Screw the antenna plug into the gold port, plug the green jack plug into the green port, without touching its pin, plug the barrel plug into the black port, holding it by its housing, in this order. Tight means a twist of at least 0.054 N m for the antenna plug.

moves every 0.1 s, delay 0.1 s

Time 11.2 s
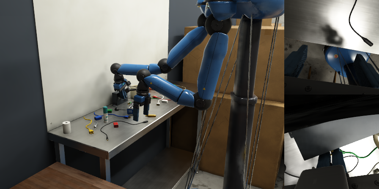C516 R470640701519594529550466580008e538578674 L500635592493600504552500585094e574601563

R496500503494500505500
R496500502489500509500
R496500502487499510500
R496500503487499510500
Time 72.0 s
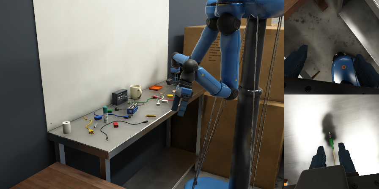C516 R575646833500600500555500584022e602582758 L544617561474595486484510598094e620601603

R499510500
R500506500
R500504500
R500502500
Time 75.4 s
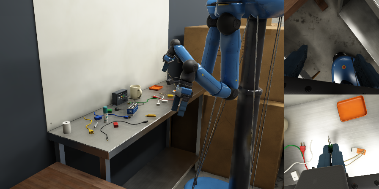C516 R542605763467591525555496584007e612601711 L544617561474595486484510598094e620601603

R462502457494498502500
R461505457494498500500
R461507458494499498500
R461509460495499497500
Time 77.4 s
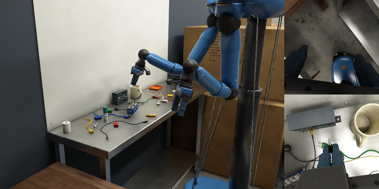C516 R486618709469593520553500585007e579591702 L544617561474595486484510598094e620601603

R489522495495500492500
R488526495493499490500
R487526496493499490500
R488523497493500489500
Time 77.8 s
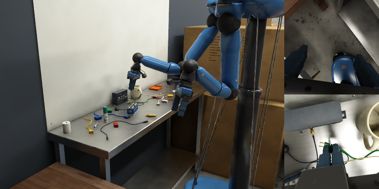C516 R481628707480597513553500585007e571587702 L544617561474595486484510598094e620601603

R490520499493500489500
R493516500494499491500
R495513500495499493500
R497508501497500496500
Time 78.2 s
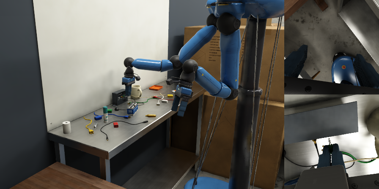C516 R477638706496600503552499585007e559577704 L544617561474595486484510598094e620601603

R498504501
R500502500
hold
hold
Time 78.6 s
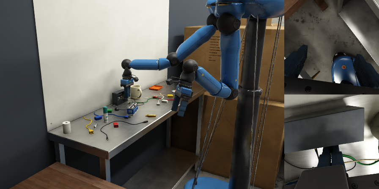C516 R476640707500600500552500585007e555573705 L544617561474595486484510598094e620601603

hold
R499499501
R497499501500501500500
R496499502
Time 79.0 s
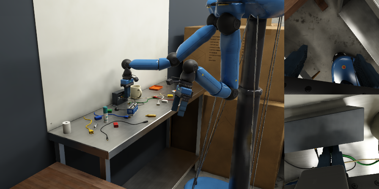C516 R475640707500600500552500585007e555573705 L544617561474595486484510598094e620601603

R496499502
R496499502
R495499503
R494499503
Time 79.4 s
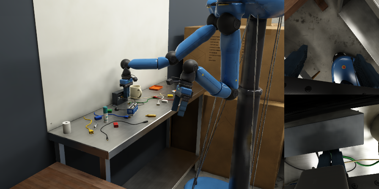C516 R474640707501600500553500585007e553571706 L544617561474595486484510598094e620601603

R494499504
R494499503
R493499504
R492499505
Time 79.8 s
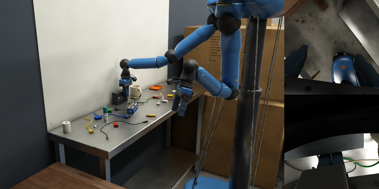C516 R473640708501600500553499585007e551568706 L544617561474595486484510598094e620601603

R491499505
R490499506
hold
hold
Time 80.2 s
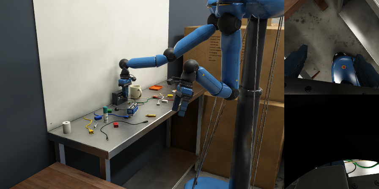C516 R472640709502600500553499585007e549566706 L545617561473595486484510598094e620601603

hold
hold
R496499502
R499500500
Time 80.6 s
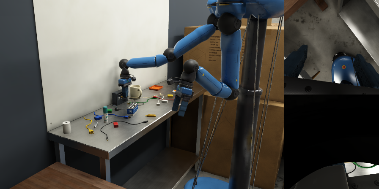C516 R472640709501600500553499585007e549566707 L544617561474595486484510598094e620601603

R500500499
R501499499
hold
hold
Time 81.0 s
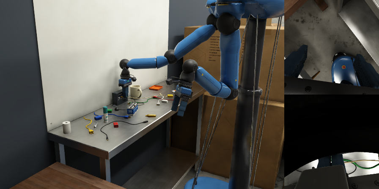C516 R472640709500600500553500585007e551569706 L544617561474595486484510598094e620601603

hold
R500499500500500500510
R499499500500500500507
hold
hold
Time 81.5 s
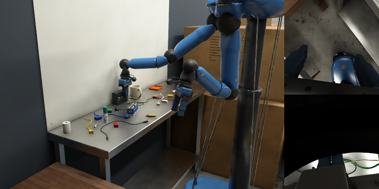C516 R472640709500600500553500585007e551568706 L544617561474595486484510598094e620601603

R499499500
hold
hold
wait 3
R501500501
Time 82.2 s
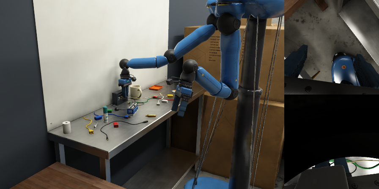C516 R472640709500600500553500585014e551568706 L544617561474595486484510598094e620601603

hold
hold
hold
R503492497
R506485493500498501504
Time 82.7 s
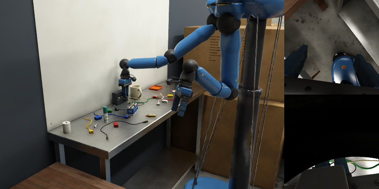C516 R472640709500600500553500585014e551568706 L544617561474595486484510598094e620601603

R507481487500490507500
R508480482500481512500
R510480477502473514509
R510482473504466514500
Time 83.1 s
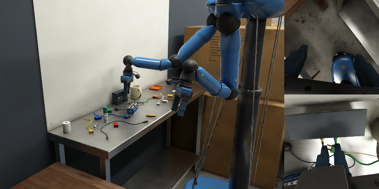C516 R475632704490600500539504592018e561578704 L544617561474595486484510598094e620601603

R510485469506461513505
R509489468508458511500
R508492469510458508503
R509493469511458506500
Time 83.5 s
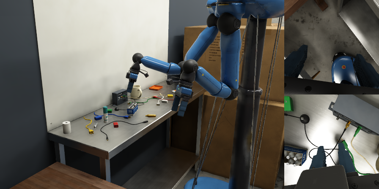C516 R479626691471596497482498598028e573588700 L544617561474595486484510598094e620601603

R510494469511458504500
R510495469512458503500
R511496468512458502500
R511498467511458502500
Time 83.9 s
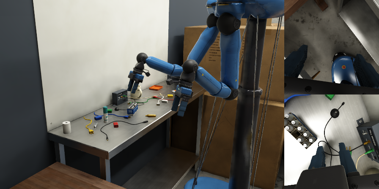C516 R483623677468594493427480566031e578590696 L544617561474595486484510598094e620601603

R511498465510459503500
R512498464510461504500
R512498467509467505500
R509499475506477504500
